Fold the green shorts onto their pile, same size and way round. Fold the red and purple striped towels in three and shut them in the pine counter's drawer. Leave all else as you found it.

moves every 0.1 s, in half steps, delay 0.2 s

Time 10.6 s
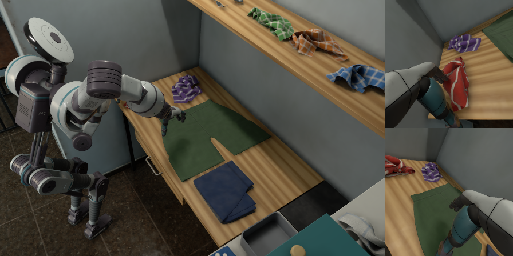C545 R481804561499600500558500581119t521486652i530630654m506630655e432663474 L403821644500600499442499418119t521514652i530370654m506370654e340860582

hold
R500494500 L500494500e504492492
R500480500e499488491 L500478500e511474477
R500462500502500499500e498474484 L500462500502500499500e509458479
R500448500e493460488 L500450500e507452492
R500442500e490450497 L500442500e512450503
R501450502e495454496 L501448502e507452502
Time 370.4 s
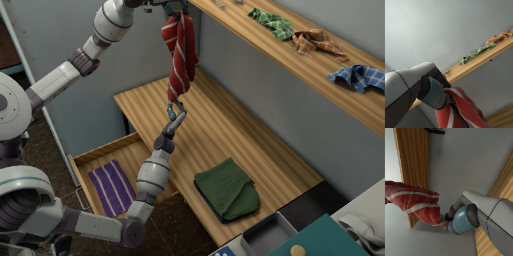C545 R480765572461460583591500542000t523550654i532564655m507561654e443820413 L495659586542587527427550453000t523446651i530428655m506432652e378711573

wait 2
R513490488495498496500 L489506513
R527480473487498489500 L479512525497502500500
R542470459479498485500 L468518541493502498500
R552464452474498482500 L459524549492504499500
R558454450475498479500 L458528551492504499500e458530531
R556452452475498479500 L461530548493504498500e458528531
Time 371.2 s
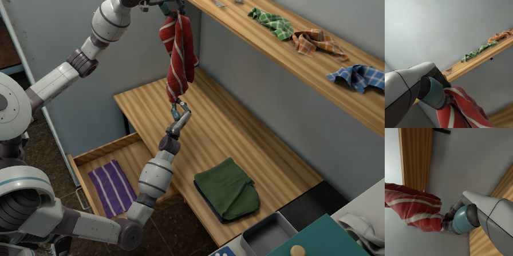C545 R487761566457472586590497544000t523551654i532564655m507561654e440822413 L490662592543587524427549452000t523446651i530428655m506432652e375714576

R551450458475496479500 L464534546493504498500
R547450463475496479500 L465536543492504499500
R541446468475498479500 L466536542492504499500
R534446472472498478500 L468538541492504499500
R527446480472496478500 L471540536492504499500
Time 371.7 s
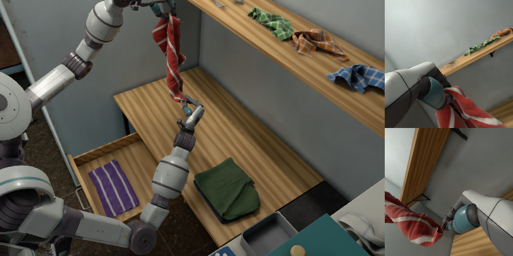C545 R500749555453502588588490547000t523552654i533564656m507561654e458807402 L480671604546588516426547452000t523446651i530428655m506432652e365724583

R524444485475498479500 L472542533492504499500
R520442490477500475500 L475546530489504498500
R515438494478502474500 L476548532485504496500
R514430499478504474500 L475552530482504496500
R515428504477506475500e535412514 L475558530482504496500
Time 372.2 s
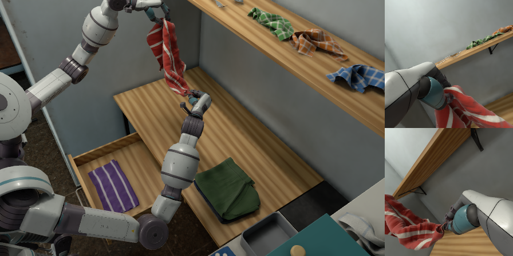C545 R507736550456532584584483551000t522552654i533565656m507561654e472787399 L473682613548588506425544450000t523446651i530428655m506432652e356734588

R516424505478504474500e533408521 L477560529482504496500
R516424508478504474500e528410524 L478564528482504496500
R515428511478504474500 L479568525482502496500e462550505
R515430511481504477500 L482562523484502495500
R509454509488504484500 L488536514490502497500
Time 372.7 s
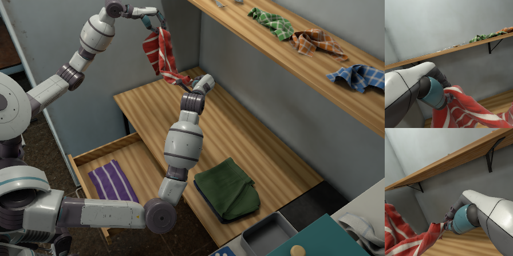C545 R512718551470557576581474552000t522552654i533565656m507560654e481764404 L467698621551585490425539446000t523446651i530428655m506432652e348747590

R504486502495502494500 L496514505
hold
hold
hold
hold
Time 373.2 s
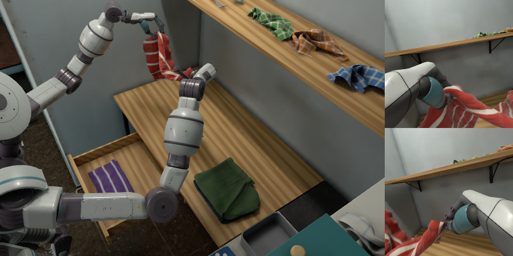C545 R514710552477565572579470553000t522552654i533564656m507560654e483752408 L465705623553583484426537444000t523446651i530428655m506432652e343753590

R495500504 L497500502
L497500502
hold
R500500500
hold
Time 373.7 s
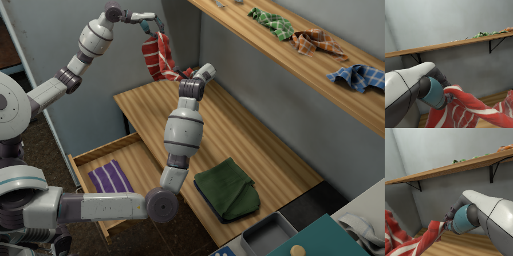C545 R514710552477565572579470553000t522552654i533564656m507560654e483753409 L464705623553584485426537444000t523446651i530428655m506432652e343753590

hold
hold
R505472506490502490500 L493528508493502498500
R511444512482504479500 L489556515485504496500
R509432519478504474500 L487570519482504496500
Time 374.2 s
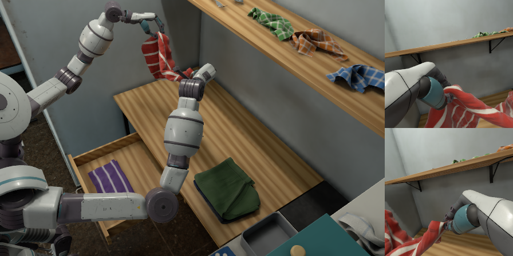C545 R514710552477566572579470553000t522552654i533564656m507560654e483753409 L464705623553583484426537444000t523446651i530428655m506432652e343753590

R507444520478504474500 L489570515482504496500
R506450515481506474500 L498566507481502494500
R505456511484508477500 L502564499478500494500
R503458510485510479500 L504562492478498494500
R499460513487510479500 L506562488477498492500
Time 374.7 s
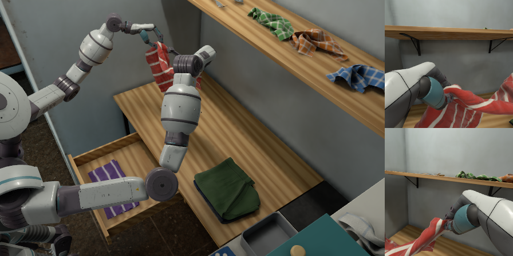C545 R517695556498581558574462556000t522553654i533565656m507560653e483734418 L462723626556577469426530440000t523446651i530428655m506432652e337765589

R496462518487508479500e491446521 L509564486477496492500
R494464519485508479500 L511566482477496492500
R494464519485510479500 L514564475477498492500
R494468519487510479500 L518564470477498492500
R493472520487508479500 L523564464478498494500
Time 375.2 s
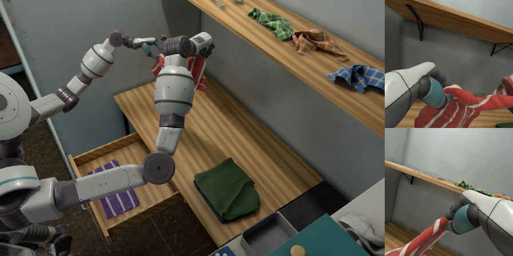C545 R518685560518587547571456555000t522553654i533565656m507560653e481719425 L465740621562564455429522433000t523446651i530428655m506432652e334781584

R491474519487508479500 L526564461478498494500
R490476520487510479500 L528564457477498492500
R488480521486510481500t503531486 L527562456479496491500
R487484519488508484500 L525552460482498493500
R491488514492506486500 L519538469486498495500i499521491
